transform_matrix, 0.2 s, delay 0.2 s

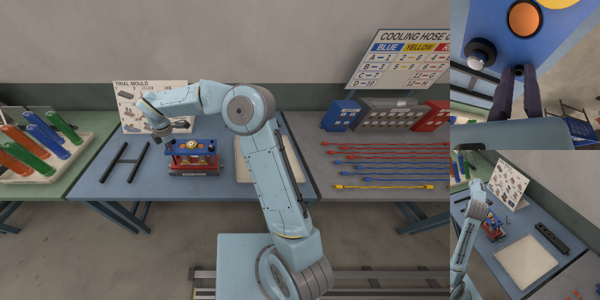R 453 415 165, 0 0 -100, -71 -71 0, 14. Base. Head 0 47. Camera 20 184 617, 68 0 -73, 0 -100 0
matrix: 0.706 -0.708 0.001 0.453 -0.708 -0.706 0.002 0.415 0.000 -0.002 -1.000 0.165; gripper: 0.014
base: 0.000 0.000 0.000
head: 0.000 0.821

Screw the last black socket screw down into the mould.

matrix: 0.706 -0.708 0.002 0.450 -0.708 -0.706 0.002 0.410 0.000 -0.002 -1.000 0.164
head: -0.002 0.821
